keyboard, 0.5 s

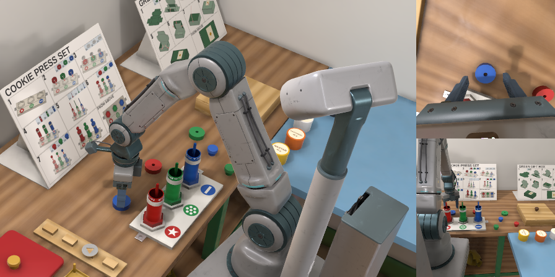R -50 1319 1274, 0 100 0, -1 0 100, 70. Base. Camera 1367, 9 65 75, 99 -13 0

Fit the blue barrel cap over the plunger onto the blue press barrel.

> f26 w1 x6
